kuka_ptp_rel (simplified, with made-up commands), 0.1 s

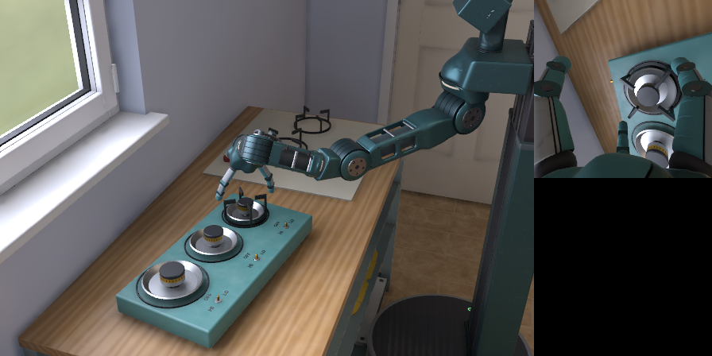R joints -35 71 44 -72 -106 -111, 637 190 153, 22 -40 -89, -41 79 -45, 148, tips 0 -86 152, 71 41 153, -72 42 153. Torso joints 448. Base. Camera 244 1632 1004, 19 -85 -49, -98 -21 -1

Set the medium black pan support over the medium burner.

PTP_REL {A1 -0.04, A2 -0.08, A3 0.28, A4 -0.07, A5 -0.09, A6 -0.16}
